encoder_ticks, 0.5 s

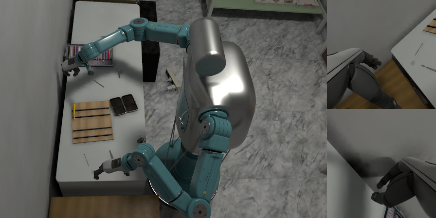R joints 78 34 -72 76 39 -69 40, 668 -262 244, -1 -21 -98, 100 0 -1, 5, tips 15 33 124, 16 61 126, 7 44 75. L joints 34 60 -12 131 51 -90 40, 464 322 333, 0 0 -100, -100 0 0, 96, tips 15 12 123, 21 -106 124, 4 -106 125. Torso joints 256. Base. Camera 471 874 1598, -15 -56 -82, -99 9 13
2940,2437,1224,2907,2493,1257,2507,5,15,33,124,16,61,126,7,44,75,2431,2734,1909,3534,2628,1018,2505,96,15,12,123,21,-106,124,4,-106,125,256,0,0,2048

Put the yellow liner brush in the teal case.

2931,2317,1234,2923,2494,1242,2592,4,15,33,124,15,61,126,7,44,74,2431,2734,1909,3535,2629,1018,2505,96,15,12,123,21,-106,124,4,-106,125,256,0,0,2048
